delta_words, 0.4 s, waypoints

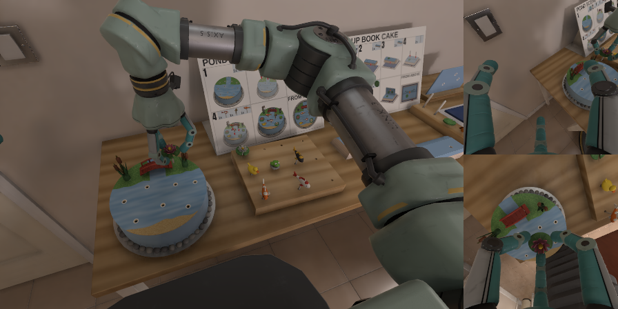R -135 356 355, 1 100 0, 75 0 -66, 39, tips 0 -28 147, 24 14 147, -23 14 146. L -419 242 242, 19 46 86, 96 -28 -6, 142, tips 0 82 147, 71 -41 147, -71 -41 147. Base. Head -19 46. Camera 550, 0 72 69, 100 0 0

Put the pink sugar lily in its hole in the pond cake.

R left 107 down 27 near 58 tipaway 0 close 15t500502499i497498499m502498499 L right 0 tipaway 0 B500500500
